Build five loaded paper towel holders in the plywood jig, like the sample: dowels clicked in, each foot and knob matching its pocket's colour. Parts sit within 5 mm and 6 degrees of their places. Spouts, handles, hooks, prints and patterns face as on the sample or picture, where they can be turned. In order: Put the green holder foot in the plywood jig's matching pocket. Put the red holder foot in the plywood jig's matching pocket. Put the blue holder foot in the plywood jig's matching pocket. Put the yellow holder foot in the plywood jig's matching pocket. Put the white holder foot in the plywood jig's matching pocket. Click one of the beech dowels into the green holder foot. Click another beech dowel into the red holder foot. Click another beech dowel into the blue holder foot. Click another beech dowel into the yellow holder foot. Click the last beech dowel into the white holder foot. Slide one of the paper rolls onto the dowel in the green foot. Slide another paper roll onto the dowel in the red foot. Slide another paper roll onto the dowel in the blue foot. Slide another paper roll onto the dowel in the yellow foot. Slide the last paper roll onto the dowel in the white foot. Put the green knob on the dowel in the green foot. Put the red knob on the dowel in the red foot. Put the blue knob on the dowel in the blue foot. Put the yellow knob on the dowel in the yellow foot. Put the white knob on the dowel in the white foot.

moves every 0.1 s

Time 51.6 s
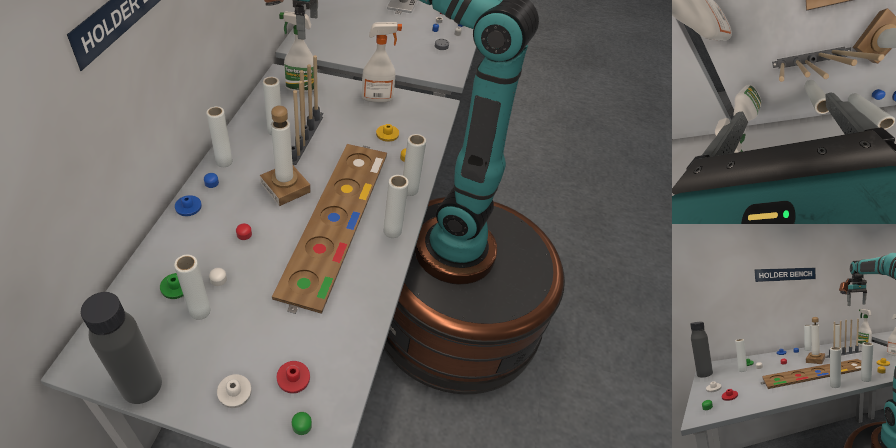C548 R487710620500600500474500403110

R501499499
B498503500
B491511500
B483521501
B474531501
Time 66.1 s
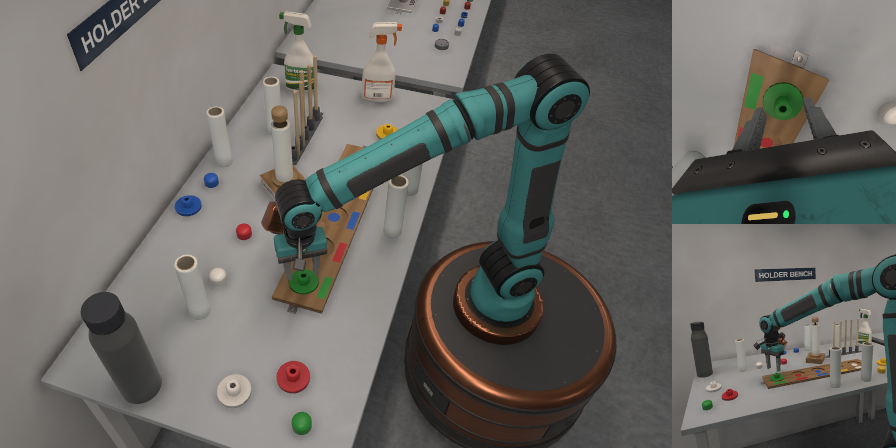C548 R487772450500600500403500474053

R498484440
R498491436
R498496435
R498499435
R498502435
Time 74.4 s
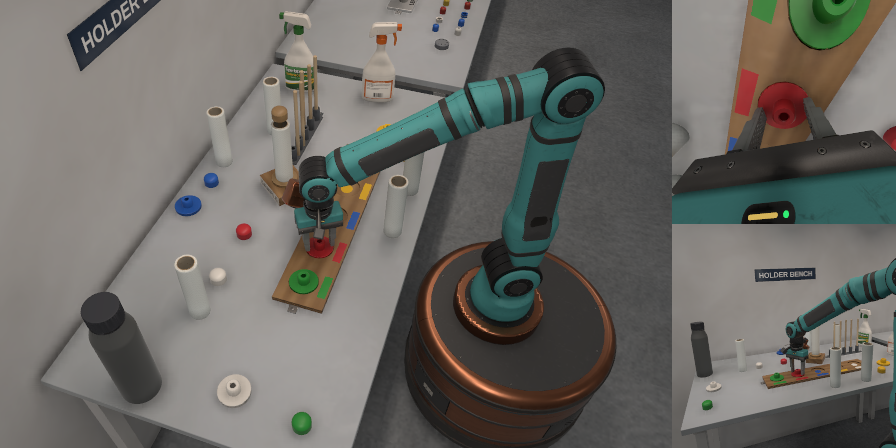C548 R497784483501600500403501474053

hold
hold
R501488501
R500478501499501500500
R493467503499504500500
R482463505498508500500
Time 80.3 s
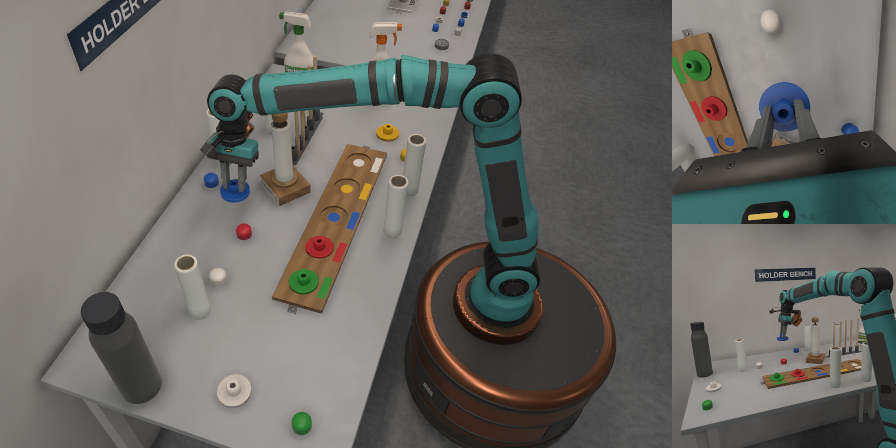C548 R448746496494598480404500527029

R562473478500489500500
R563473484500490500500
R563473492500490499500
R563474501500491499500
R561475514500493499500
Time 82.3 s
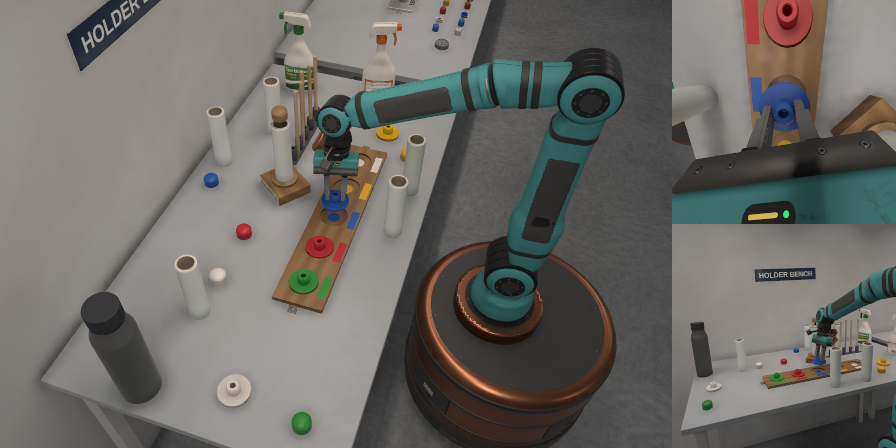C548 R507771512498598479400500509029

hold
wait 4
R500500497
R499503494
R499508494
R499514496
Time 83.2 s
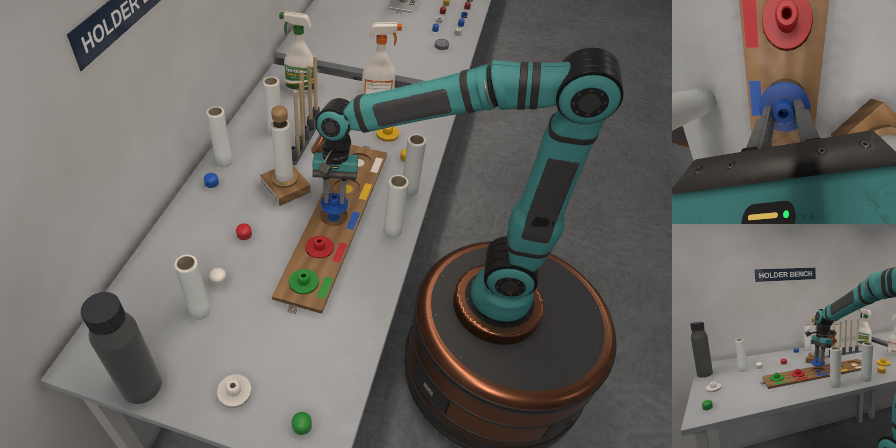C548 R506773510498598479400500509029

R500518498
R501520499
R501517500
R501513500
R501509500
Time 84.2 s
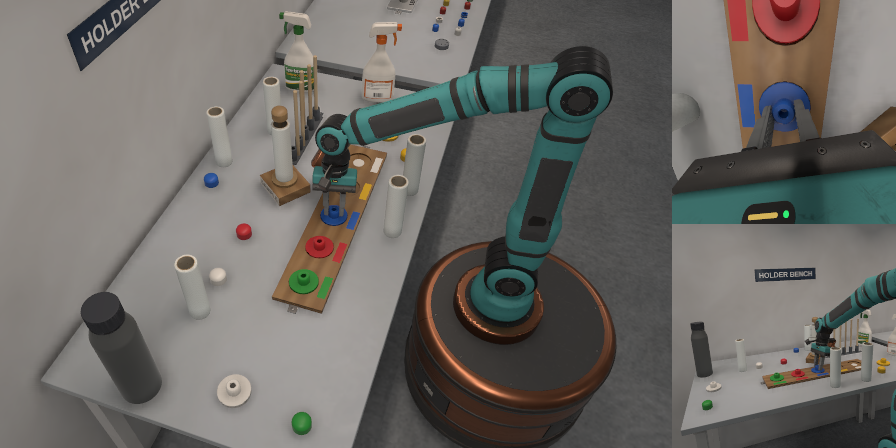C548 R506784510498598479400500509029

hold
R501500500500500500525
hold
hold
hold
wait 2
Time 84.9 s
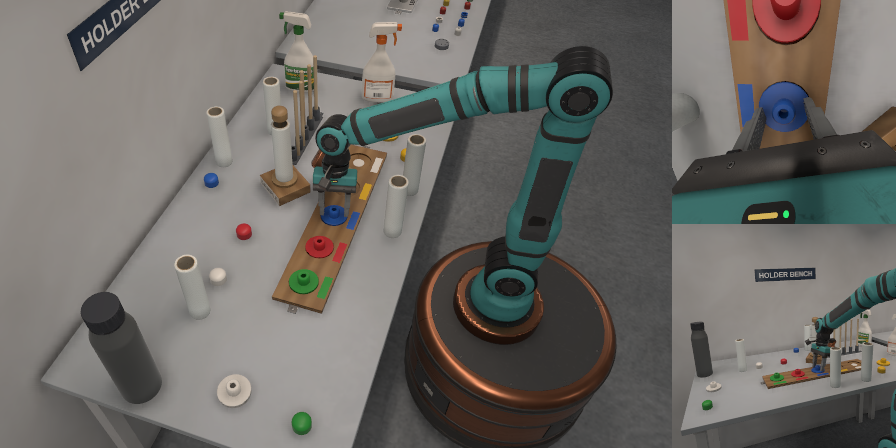C548 R506784510498598479400500509054

R500488499
R501477501
R503466506501500500500
R508463514502500500500
R514466530503500500500
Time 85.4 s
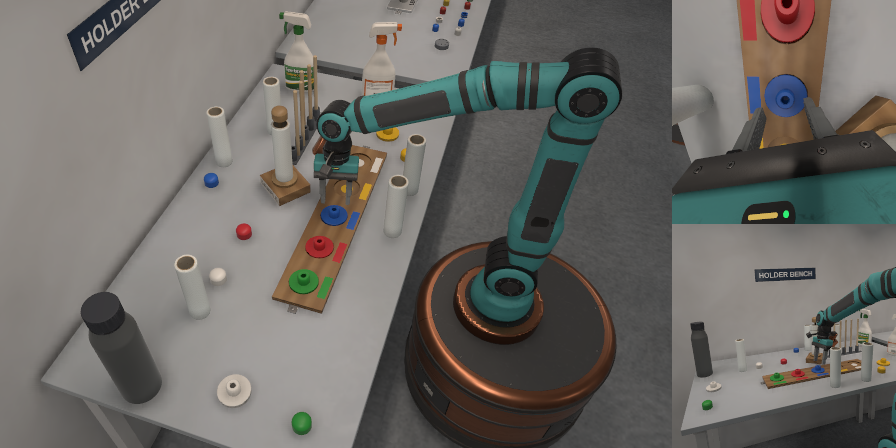C548 R507773513498598481400500509054

R522471544503500500500
R527480555503500500500
R528486559504500500500
R529492561504500499500
R529495562505500499500
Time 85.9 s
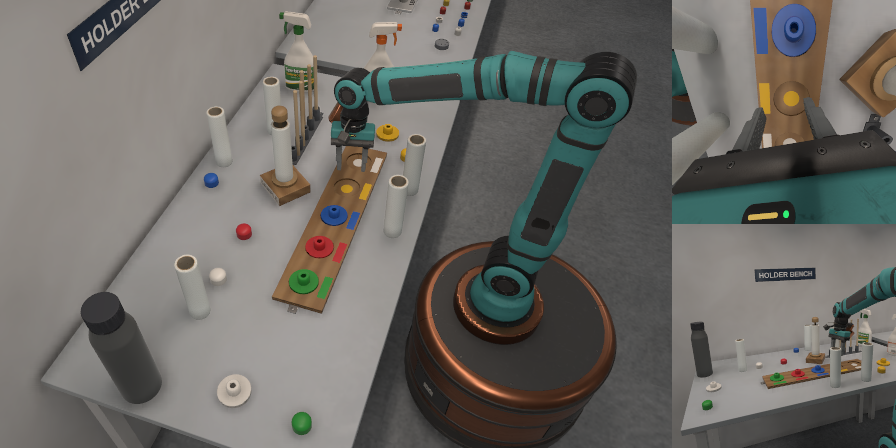C548 R519765537498599485400500509054

R530498562504500499500
R530499562505500499500
R530500562505500499500
R529500562505500499500
R530501562505500500500
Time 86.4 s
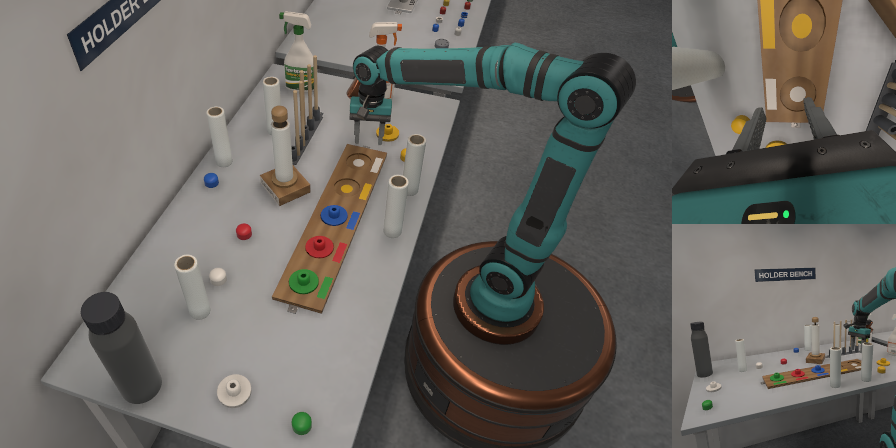C548 R531765565499600491400500509054

R530501562505500500500
R530503562505500499500
R529505561504500499500
R528510559504500499500
R526513555504499499500
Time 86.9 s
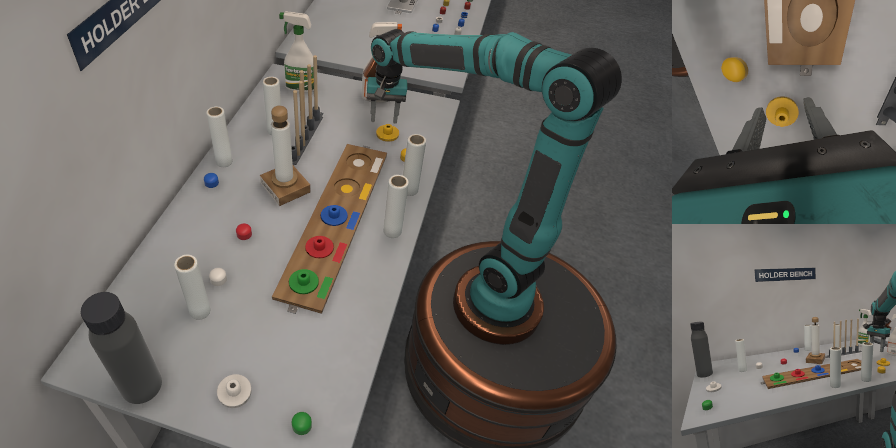C548 R544767591500600496400500509054

R520518541504499499500
R513521526
R507518511502500500500
R503511504
hold
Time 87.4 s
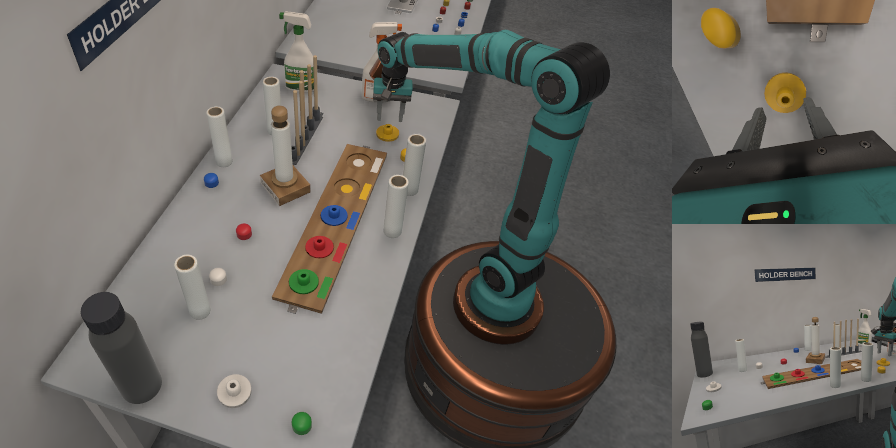C548 R549775601500600499400500509054

hold
hold
R500499499
hold
R500499498
R500499498
R500499498
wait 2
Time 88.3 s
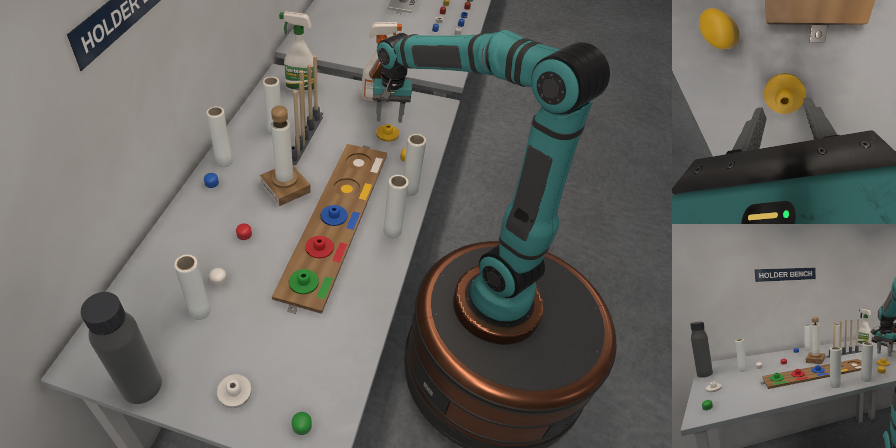C548 R548775600500600500400500509054

R500507499
R499515498
R499522498
R500522498
R501519499
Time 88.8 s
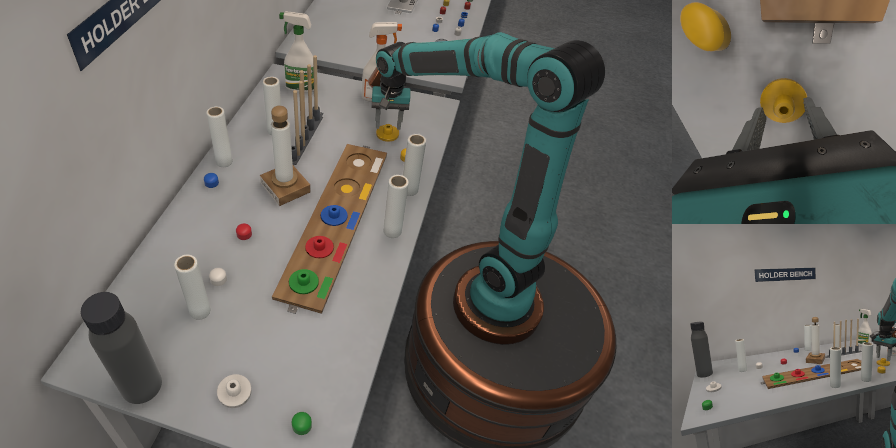C548 R548783600500600499400500509054

R501514499
R501508499
hold
hold
R500499500501500500466
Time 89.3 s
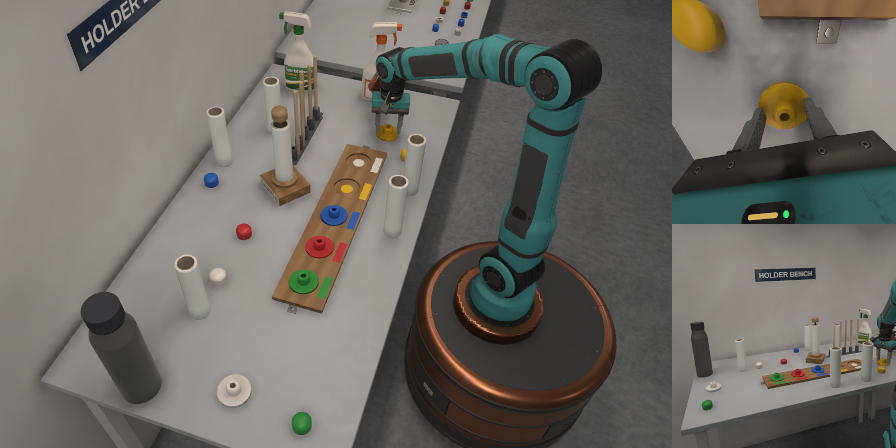C548 R548786600500600499400500509054

hold
hold
R501498499
hold
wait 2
R499488497
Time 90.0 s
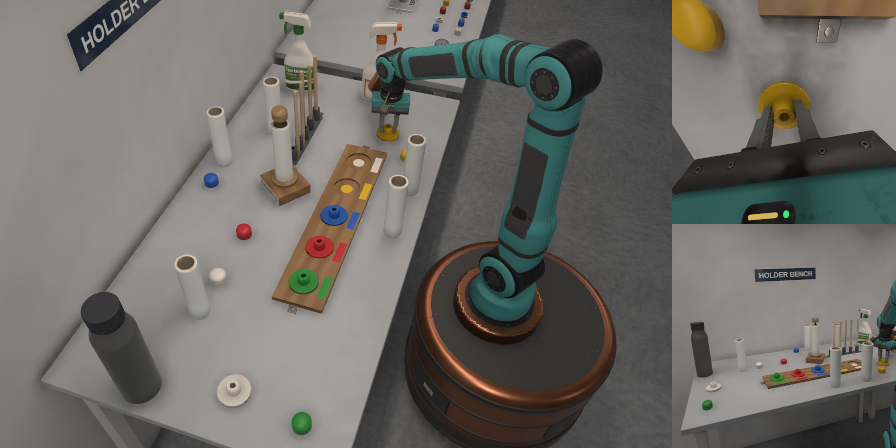C548 R548786600500600500400500509029

R497478493
R490468479
R483466465
R476469451
R473475445
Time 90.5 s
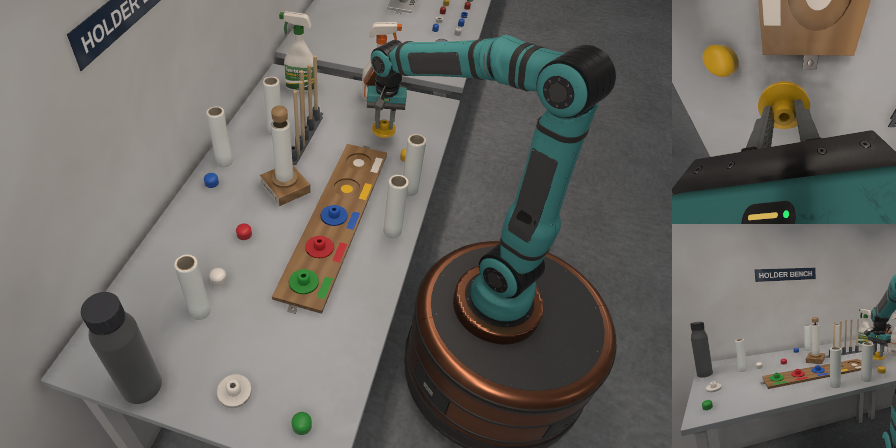C548 R543774590500600501400500509029

R471482441
R470486440
R469489439
R469491438
R469493438
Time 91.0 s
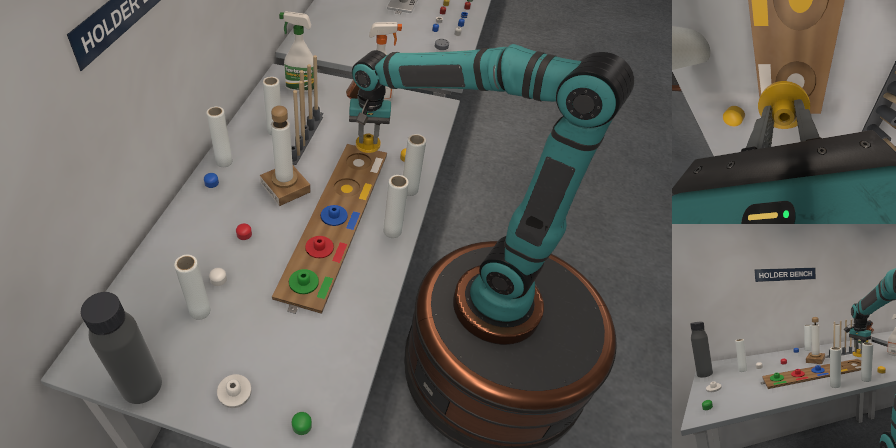C548 R529768564501600501400500509029

R470494438
R471496442
R473500447
R480507461
R488512475
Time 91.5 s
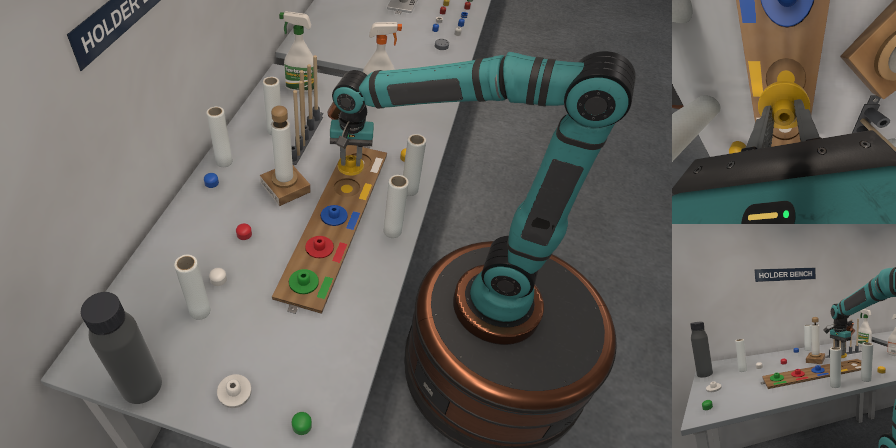C548 R517767540500600501400500509029

R495512488
R498509495
hold
hold
hold
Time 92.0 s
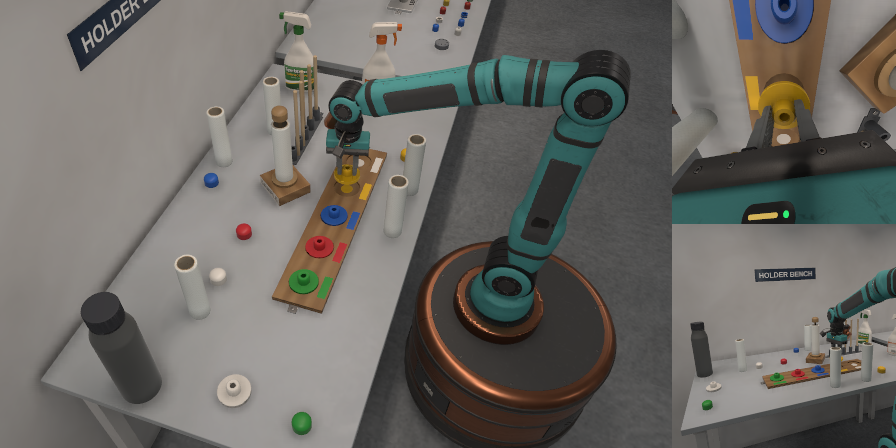C548 R515771537500600500400500509029

hold
R501499500
hold
R502499501
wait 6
R501507500
R500515500
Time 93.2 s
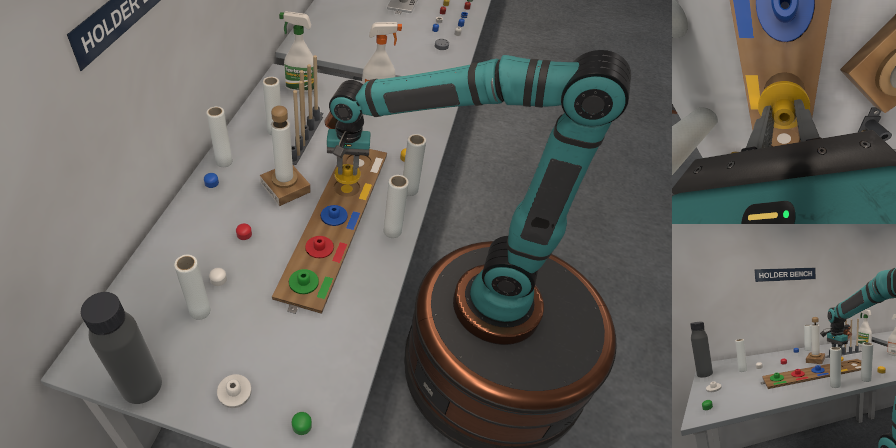C548 R515772538500600500400500509029

R500522499
R500521499
R501518499
R501514500
R501509500
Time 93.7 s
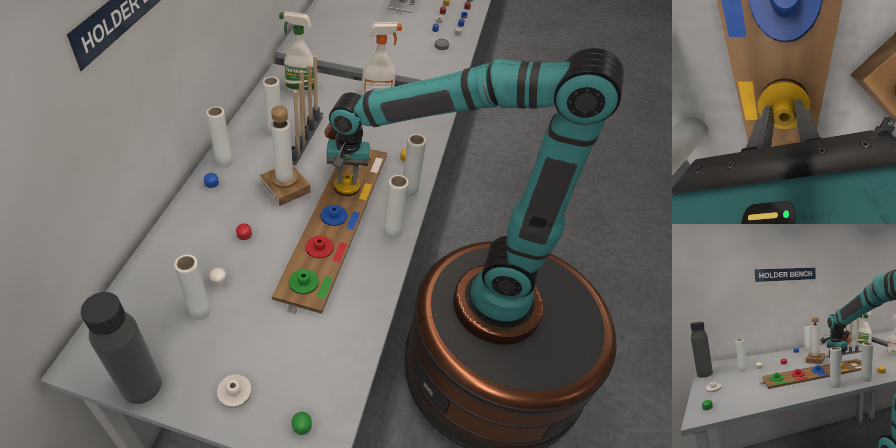C548 R515781537500600500400500509029

R500506500
R500506500
R501506500
R501504499
hold
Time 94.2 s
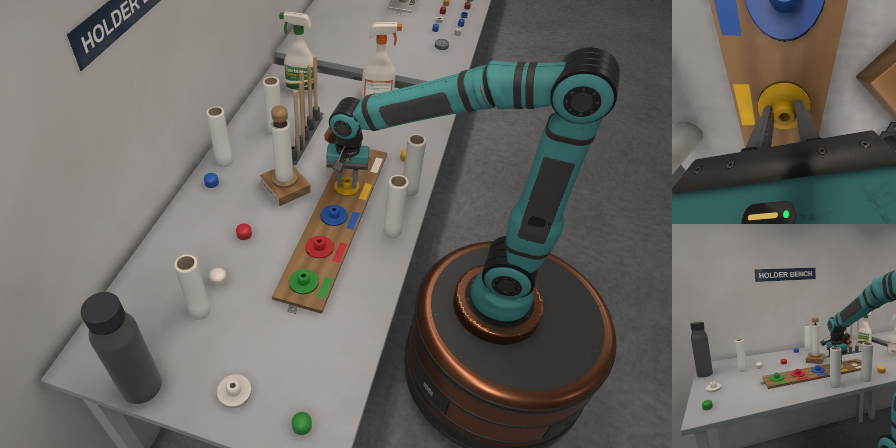C548 R515784538500600500400500509029

hold
hold
R501500500500500500524
hold
hold
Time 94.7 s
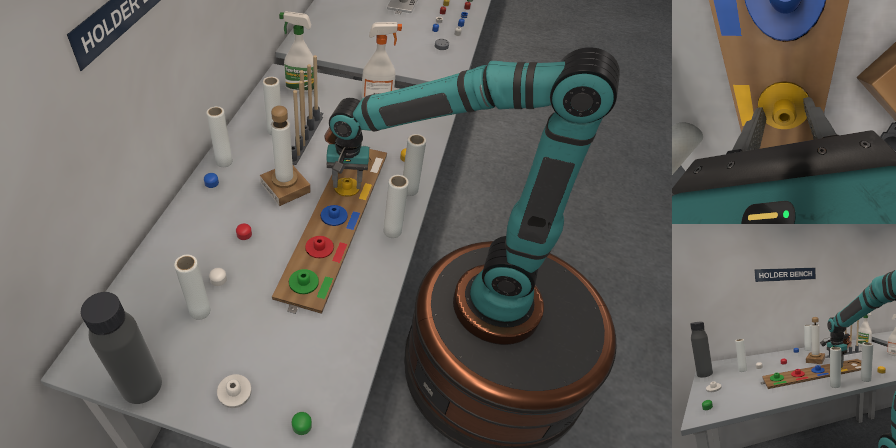C548 R515784538500600500400500509053

hold
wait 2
R501488500
R500477498
R497465490
R492462479
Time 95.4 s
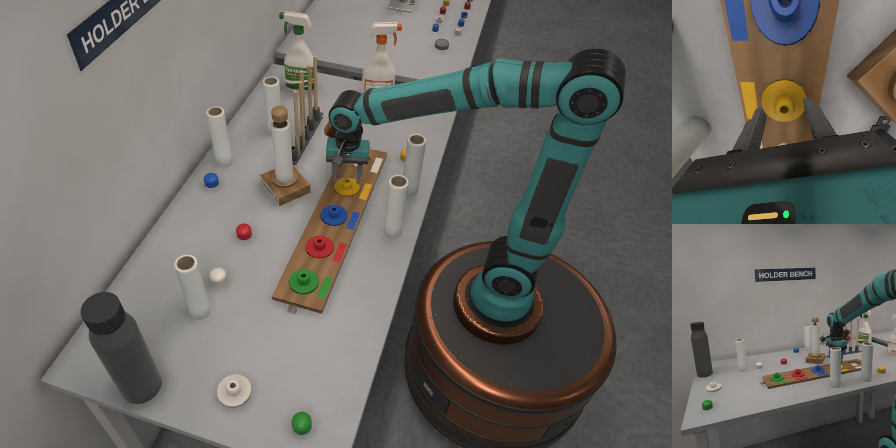C548 R514776536500600500400500509053

R486467464
R481474451
R477482441
R475488437
R475493436
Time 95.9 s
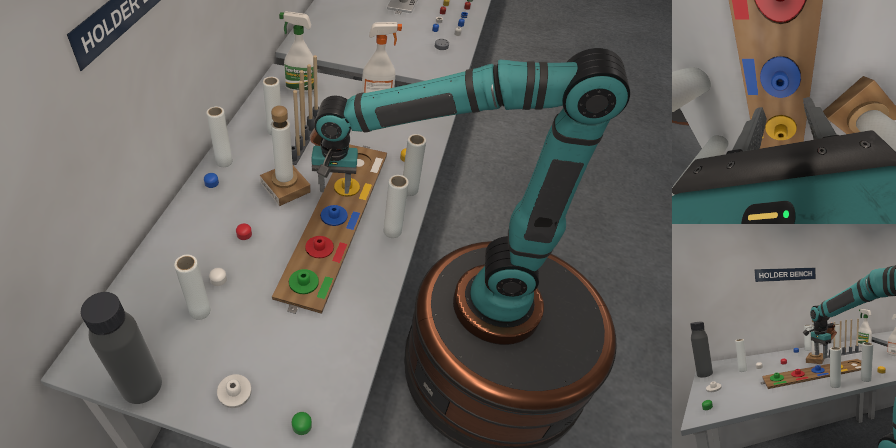C548 R505767513500600501400500509053

R475496436
R475498435
R475499435
R475499435
R475500436
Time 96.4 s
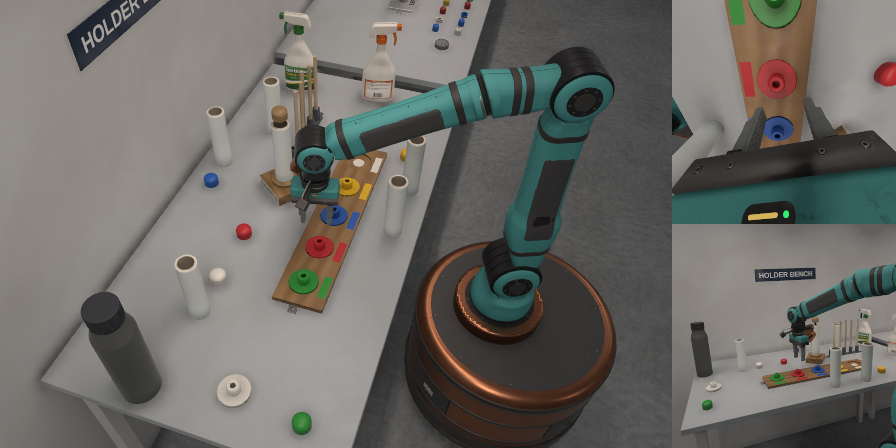C548 R494766485501600501400500509053

R475500436
R475500436
R475499436
R475500436
R475500436
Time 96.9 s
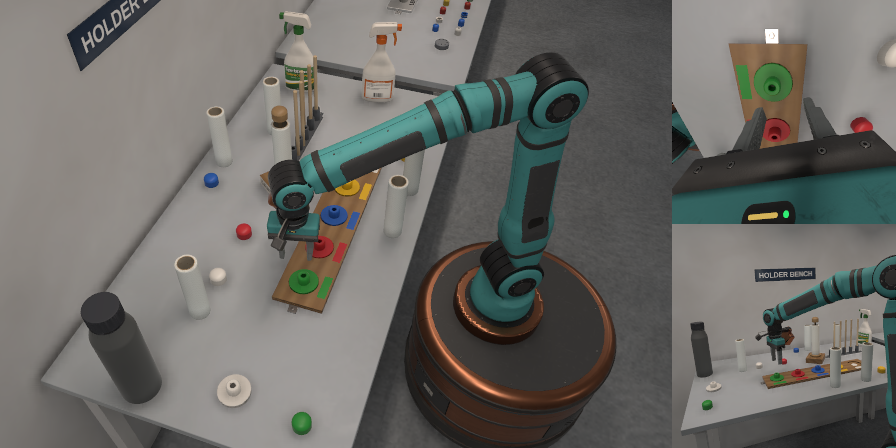C548 R482766457500600501400500509053

R475500436
R475500436
R475499436
R475499437
R475499437
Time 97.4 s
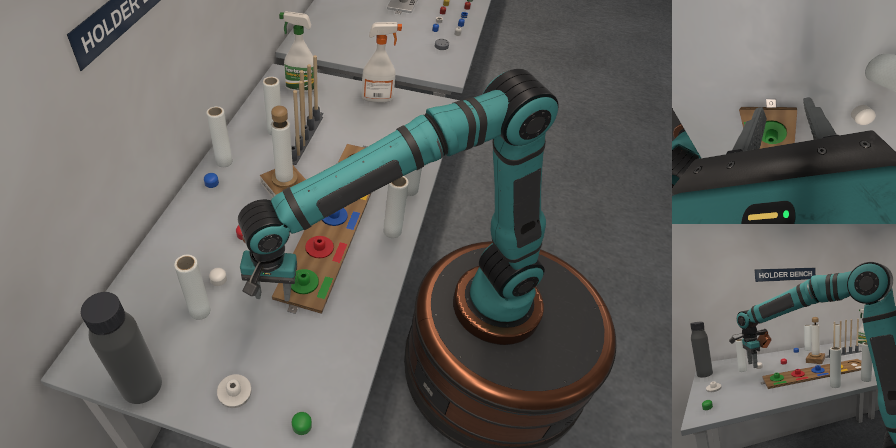C548 R471766429501600501400500509053

R475500437
R475501437
R475502437
R476503437
R477506439
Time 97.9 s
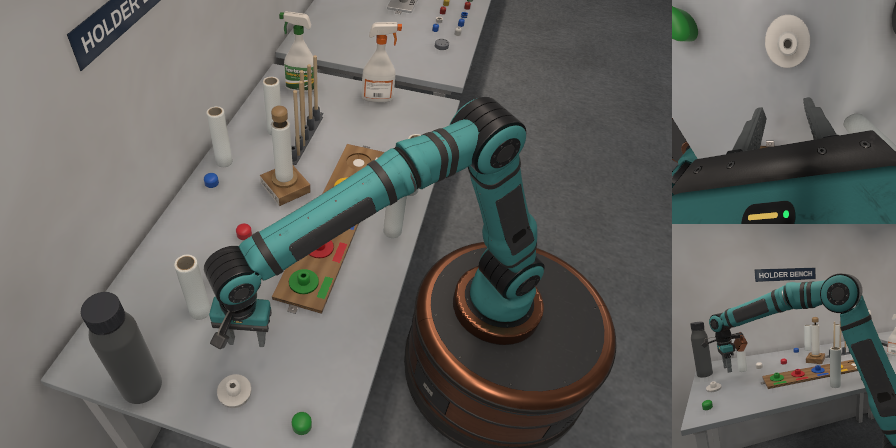C548 R459768400500600501400500509053

R479510444
R484515458
R489517473
R495513488
R499508496
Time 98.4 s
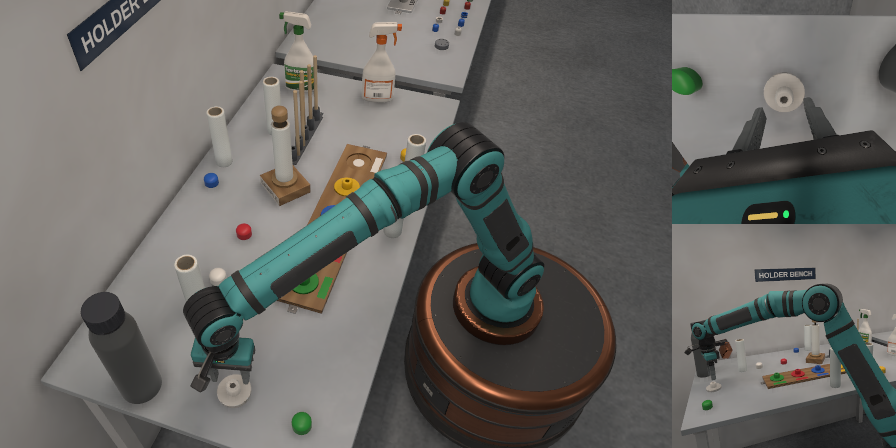C548 R453774385500600501400500509053

R501503500
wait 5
R501498501
hold
hold
R501506501
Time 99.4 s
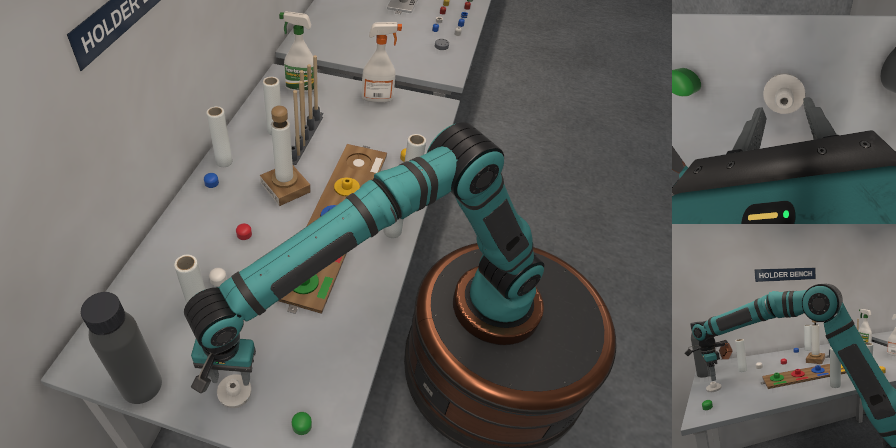C548 R453775386500600500400500509053

R501514501
R501521501
R501522501
R501519501
R501514500
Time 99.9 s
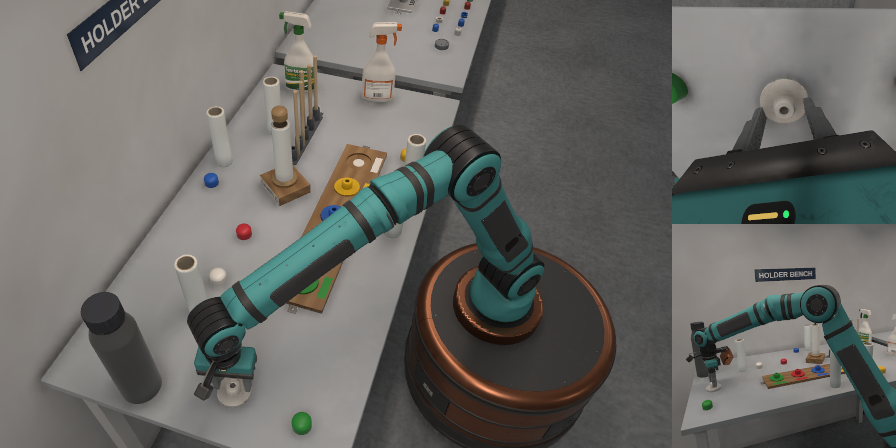C548 R453784386500600500400500509053

R501507500
hold
hold
R501498501500500500466
hold
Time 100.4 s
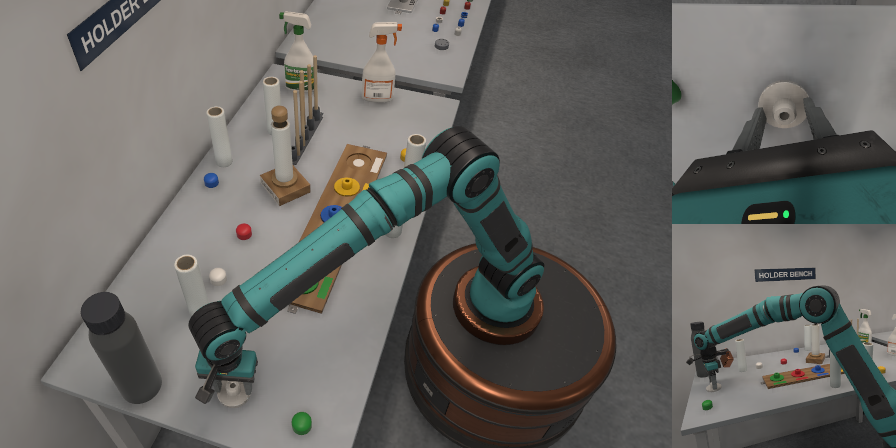C548 R453786386500600500400500509050

hold
hold
hold
hold
R502488503
R504478508
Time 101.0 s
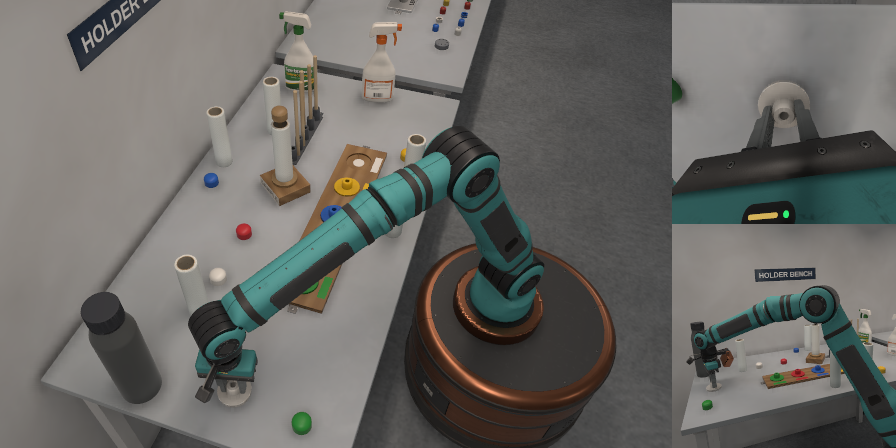C548 R453784386501600500400501509029

R509469522
R516468538
R521472552
R524477559
R525484562500500500500
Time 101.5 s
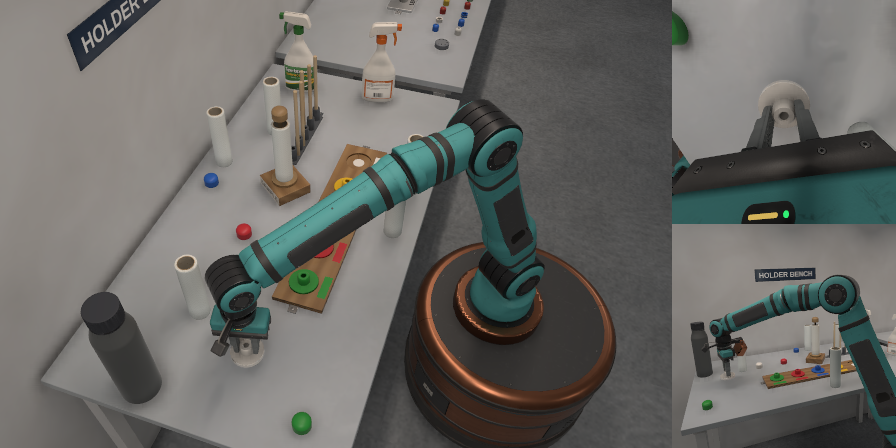C548 R461773405500600500400500509029

R526488563
R526490564
R526491564
R526493564
R526493564
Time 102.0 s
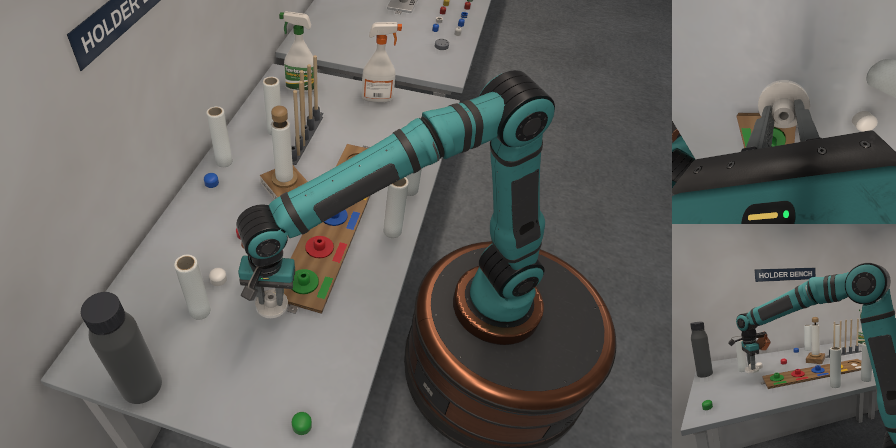C548 R472769433500600499400500509029

R526493564
R525493564
R525494564
R525494564
R526494564
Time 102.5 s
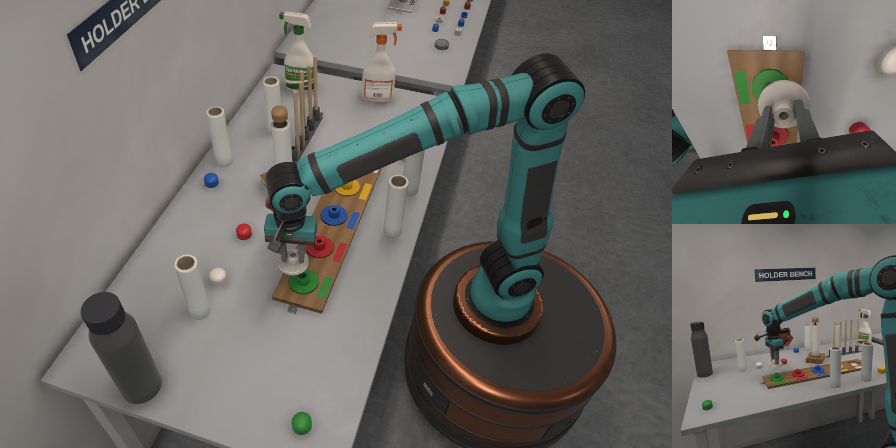C548 R483767461500600499400500509029

R526493564
R526493564
R525493564
R525493564
R525493564
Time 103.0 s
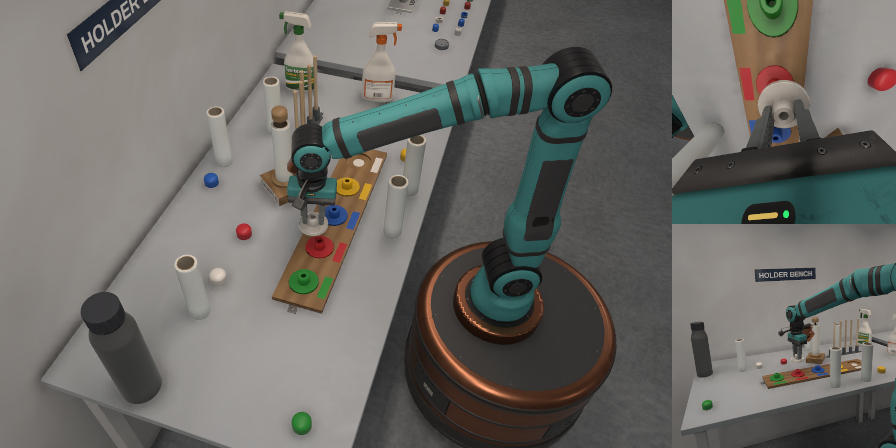C548 R494765489500600499400500509029

R526494564
R526494564
R525494564
R525494564
R525493564
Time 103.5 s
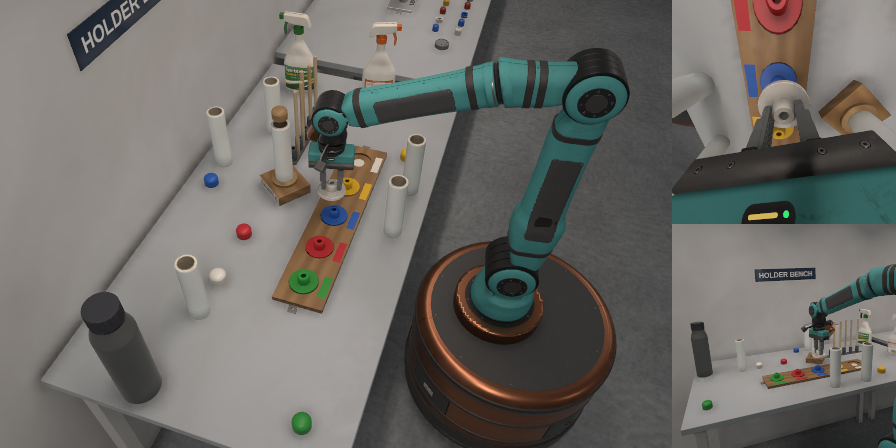C548 R505763517500600499400500509029

R525493564
R525494565
R525496565
R525498565
R525501564
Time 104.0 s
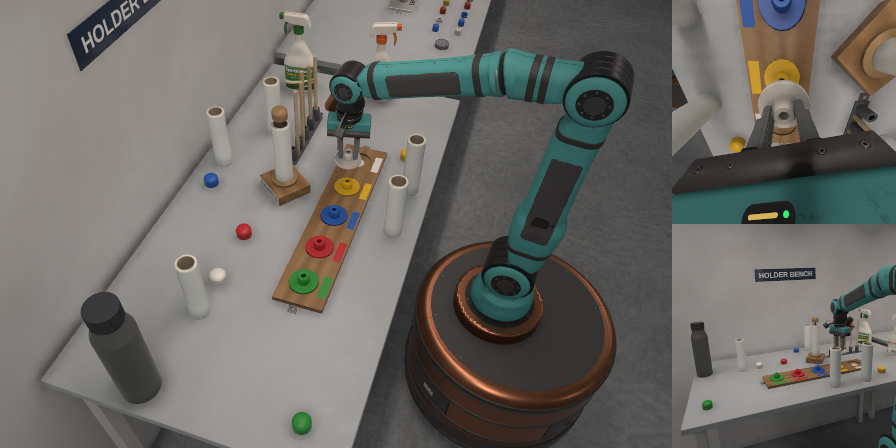C548 R517761545500600499400500509029

R525506562
R523512557
R517519543
R511523527
R505520513
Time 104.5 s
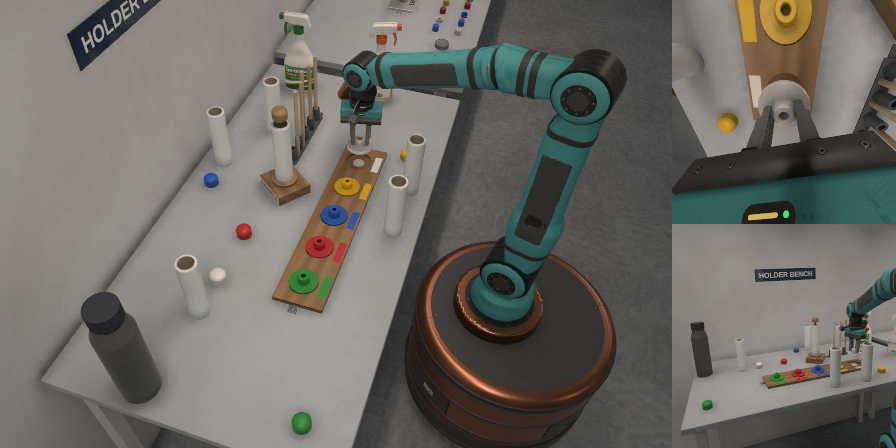C548 R525769565500600499400500509029

R502513505
hold
hold
R500499499
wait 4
R501499499
R501499498
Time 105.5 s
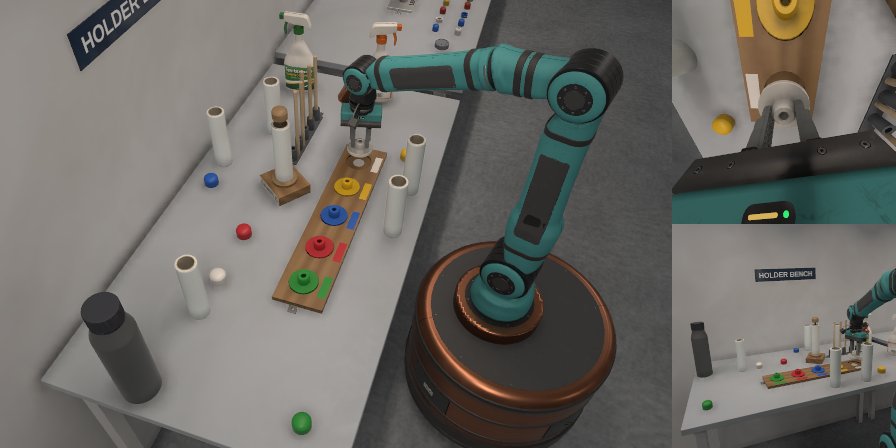C548 R525771565500600500400500509029

hold
hold
R500499499
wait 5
R501507500
R501515500
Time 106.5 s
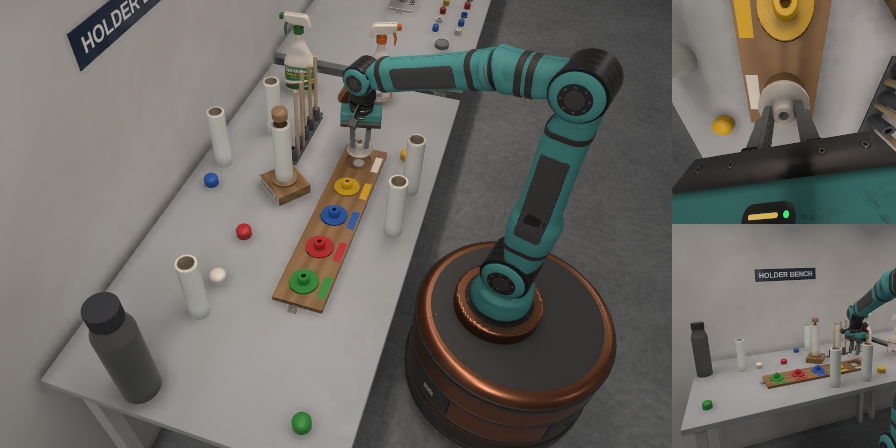C548 R524772565500600500400500509029

R500521500
R500521500
R500517499
R501513499
R501509499
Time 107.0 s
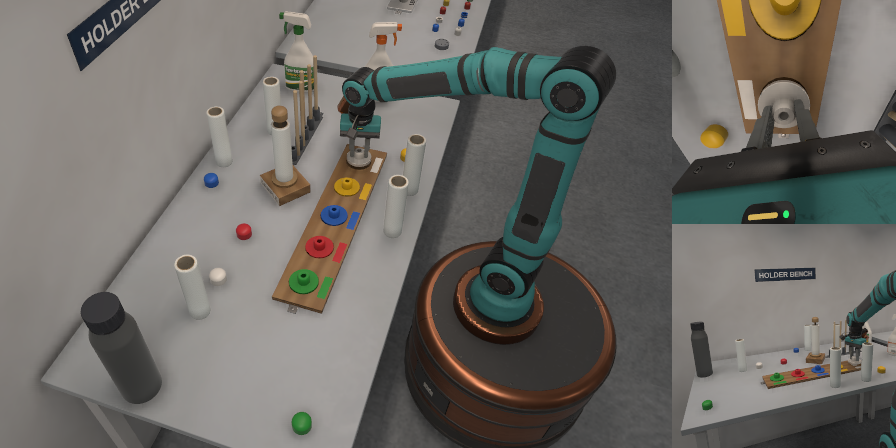C548 R524781565500600500400500509029

R501507500
R500506500
R501506499
hold
R501501499
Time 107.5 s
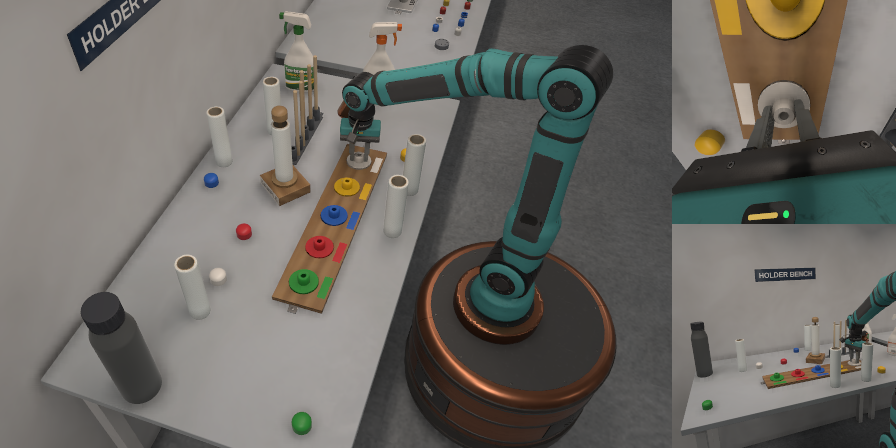C548 R524784565500600500400500509029

hold
hold
R501500499500500500524
hold
hold
hold
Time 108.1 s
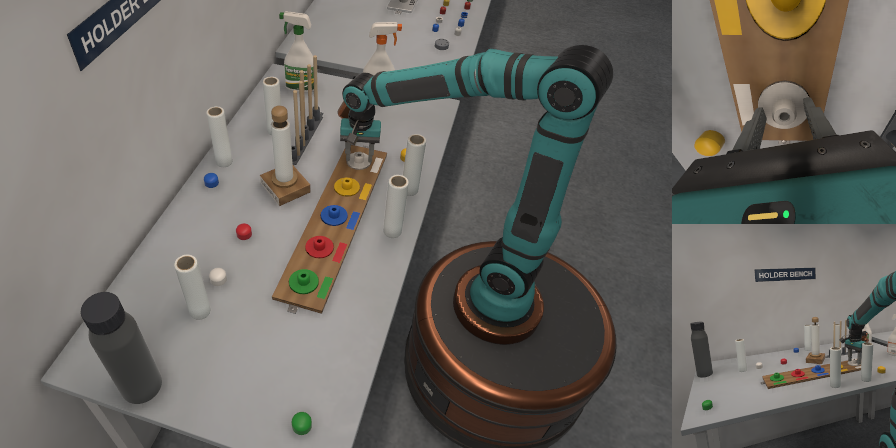C548 R525784565500600500400500509053

R500498500
hold
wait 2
R501488499
R500476500
R496459505
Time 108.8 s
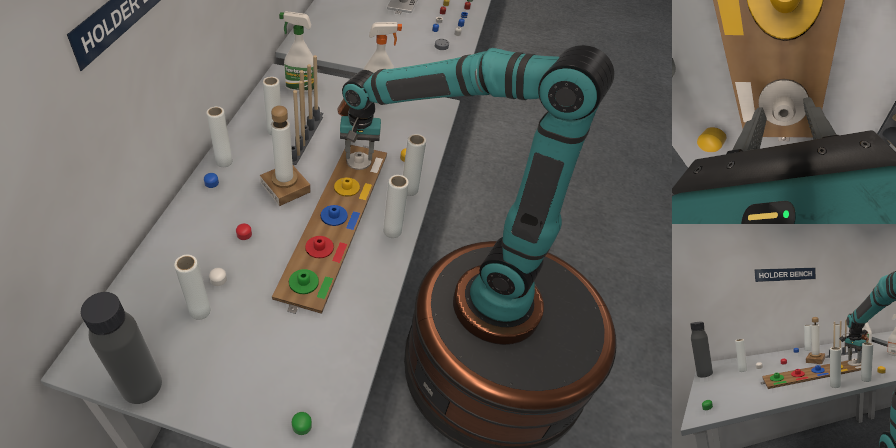C548 R524781565500600500400500509053

R490448511
R483443519
R478442525
R474444530
R472446532500500500478
